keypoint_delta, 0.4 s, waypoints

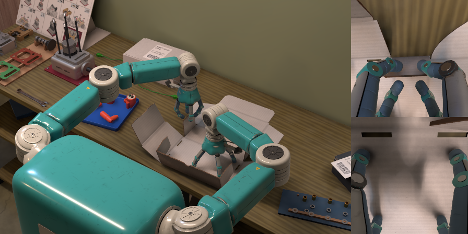R 113 1284 1271, 0 100 0, -98 0 -22, 126, tips 0 -73 123, 73 0 123, 0 73 123, -73 0 123. L 31 1218 1456, 1 100 -1, -17 2 99, 31, tips 0 23 124, 22 0 123, 0 -22 123, -22 0 123. Base. Camera 1296, -1 64 76, 100 1 0

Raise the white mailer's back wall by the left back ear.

R500515499492501497509500500t500504502i494500502m500493503r504500501 L501509501503501482497501517t500490500i491500500m500509500r509500500 B500500500
